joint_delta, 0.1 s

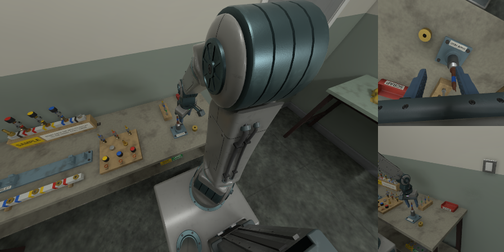R joints 59 0 52 137 4 31 -38, 411 -37 146, 22 0 -98, -46 88 -10, 52. Torso joints 511. Camera -9 121 664, 55 -24 -80, -40 -92 0

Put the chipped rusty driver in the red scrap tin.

R489417499499625519640500
